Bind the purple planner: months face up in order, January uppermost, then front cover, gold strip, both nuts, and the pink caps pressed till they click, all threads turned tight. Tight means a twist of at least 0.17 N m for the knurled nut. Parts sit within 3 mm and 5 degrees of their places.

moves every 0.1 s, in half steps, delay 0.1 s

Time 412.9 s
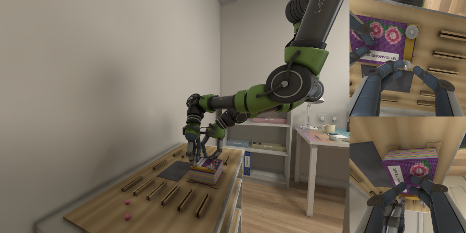C507 R538563425466590474585518450008t500489645i512519650m488510646e655493439 L518559407500600500458500409018t500519644i512484646m488482646e582490360

R507462501502500499500i500498499 L425492427500542500500
R521462517507500490500i500487496 L414508418500546500500
R538464535512502483500i500486495 L413514417501548502500
R558472555517504475500i500489496 L413516417501548502500
R571482569522504470500 L413516416501548502500
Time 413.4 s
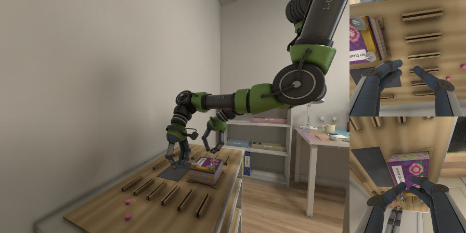C507 R542555429471593479585515450005t500489645i512514648m488510646e658493439 L501558392501600500432501427023t500520646i512481646m488481646e582491354

R579490576524504465500 L413516416499548503500
R579492576524504465500i500499500 L412516417499548503500
R570492567523504468500 L412516417501550502500
R560494554519504474500 L411516416501548502500
R541496536514502483500 L411514416501548502500
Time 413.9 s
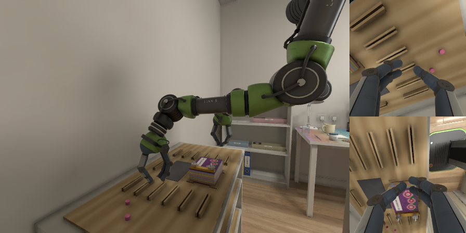C507 R559553444494600495586503449004t500489645i512510647m488510646e663492439 L482562374502600500410501456023t500520646i512481646m488481646e577490351

R523498520508502490500 L414518418501546502500
R510500508 L424526429501542502500
L440534442499534503500
R503500501 L463532462499522503500
L482520480
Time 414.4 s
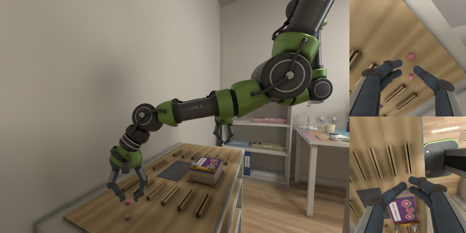C507 R563553448500600500585499448003t500489645i512510647m488510646e664492439 L465567358501600500401501485023t500520646i512481646m488481646e565487348

L497508493501504502500
hold
hold
hold
hold
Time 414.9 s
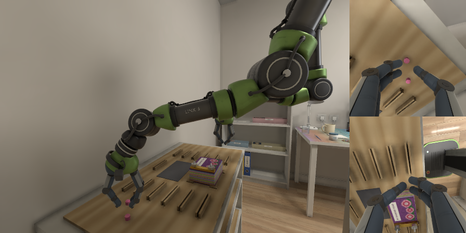C507 R563553448500600500585500448003t500489645i512510647m488510646e664492439 L464569357500600500401500488023t500520646i512481646m488481646e562486347

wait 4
L503498501
hold
L503498501
hold
hold
L503508501
L504518500
L504534500
L504544500
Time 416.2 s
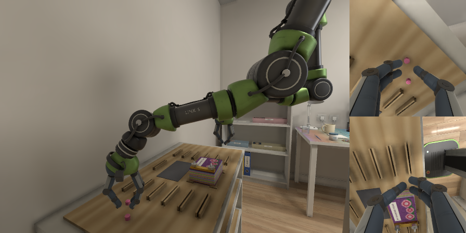C507 R563553448500600500585500448003t500489645i512510647m488510646e664492439 L464571357500600500401500488023t500520646i512481646m488481646e562485347

L503544501
L503534501t500495500i500503501m500503501
L500520500i500504501m500504501
L502510499t500494500i500505500m500505500
Lt500495500i500506500m500506500
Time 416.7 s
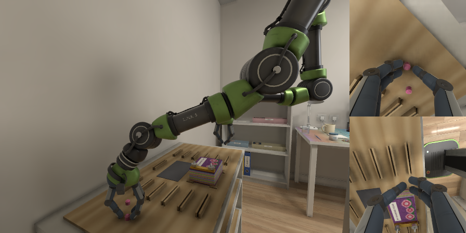C507 R563553448500600500585500448003t500489645i512510647m488510646e664492439 L464579357501600500401501488018t500517646i512482647m488482647e558483348

Lt500498499i500503499m500503499
Lt500494497i500505498m500505498
L504502500t500491496i500507497m500506497
Lt500491497m500506498
L502496499t500496499i500505499m500502500
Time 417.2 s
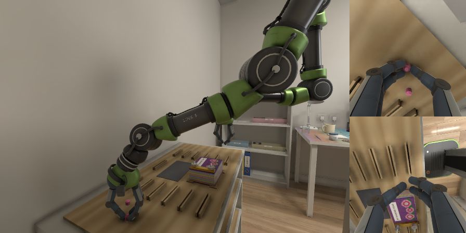C507 R563553448500600500585500448003t500489645i512510647m488510646e664492439 L464580357500600500401500488007t500512644i512487646m488490645e557483348

L502486499t500496499i500506498
L503472503t500497499
L520454519
L540444539i500506498
L563446561
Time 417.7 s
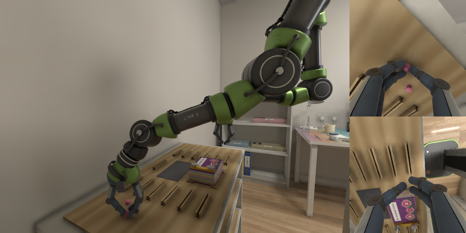C507 R563553448501600500585500448003t500489645i512510647m488510646e664492439 L465576358500600500401500488006t500512645i512487646m488490645e560485348

L579454576t500495499m500502499
L587462585i500507498m500503499
L588464587t500494498i500508498
L588466587i500508497
L588466587t500493497i500509497m500504499
